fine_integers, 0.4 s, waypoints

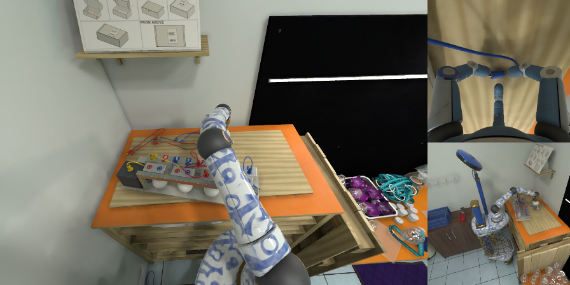R 661 79 892, 4 1 -100, 88 -48 3, 34, tips 0 -25 133, 21 13 132, -21 12 132. Base. Head -3 46. Camera 21 147 1597, 70 -3 -72, -5 -100 0
66145,7873,89166,26949,16004,623,3373,0,-2521,13282,2145,1273,13215,-2114,1227,13233,0,0,0,-492,7976

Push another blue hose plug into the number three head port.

66114,7834,88976,26887,16001,605,3413,0,-2558,13162,2172,1279,13136,-2135,1247,13247,3,-12,-9,-629,7999
